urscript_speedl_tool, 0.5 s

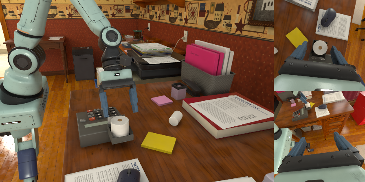R -557 166 260, 79 57 21, 25 1 -97, 94. L -47 285 515, 17 86 -48, -94 0 -34, 80. Camera 411, 0 39 92, 100 0 0

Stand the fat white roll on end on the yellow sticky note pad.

speedl(in_tool([0.000, 0.000, 0.000, 0.00, 0.00, 0.00]), a=5) # right
rq_move(0) # right
speedl(in_tool([-0.019, 0.007, 0.057, 0.00, 0.00, 0.00]), a=5) # left
rq_move(38) # left
